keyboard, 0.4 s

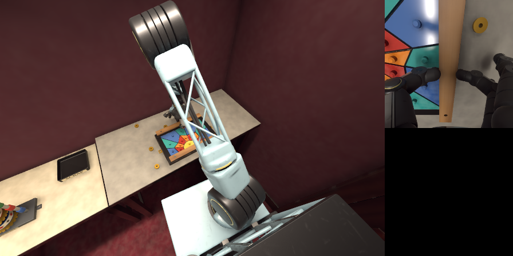R -93 794 666, -3 100 2, -51 -3 86, 27, tips 0 -28 159, 30 96 176, 0 23 160, -30 95 176. Base. Head -24 52. Camera 1705, 0 79 62, 100 0 0

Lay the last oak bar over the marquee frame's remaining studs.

> f13 x14
